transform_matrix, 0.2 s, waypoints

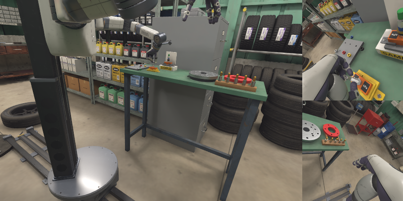R 556 -286 1209, 0 0 -100, 100 0 0, 96, tips 15 -12 123, 21 106 124, 4 106 125, -13 107 122, -28 104 102. L 535 325 941, 0 1 -100, 26 -97 -1, 7, tips 17 -31 106, 18 -63 108, 6 -43 74, -10 -40 66, -22 -39 60. Base. Camera 228 -903 1129, 23 90 -38, 97 -22 5
right matrix: 0.000 1.000 0.000 0.556 1.000 0.000 0.000 -0.286 0.000 0.000 -1.000 1.209; gripper: 0.096; thumb: 0.015 -0.012 0.123; index: 0.021 0.106 0.124; middle: 0.004 0.106 0.125; ring: -0.013 0.107 0.122; little: -0.028 0.104 0.102
left matrix: 0.965 0.261 -0.004 0.535 0.261 -0.965 0.010 0.325 -0.001 -0.011 -1.000 0.941; gripper: 0.007; thumb: 0.017 -0.031 0.106; index: 0.018 -0.063 0.108; middle: 0.006 -0.043 0.074; ring: -0.010 -0.040 0.066; little: -0.022 -0.039 0.060
base: 0.000 0.000 0.000

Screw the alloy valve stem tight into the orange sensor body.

left matrix: 0.966 0.260 -0.004 0.535 0.260 -0.966 0.010 0.325 -0.001 -0.010 -1.000 0.940; gripper: 0.000; thumb: 0.017 -0.036 0.106; index: 0.018 -0.057 0.107; little: -0.021 -0.039 0.059
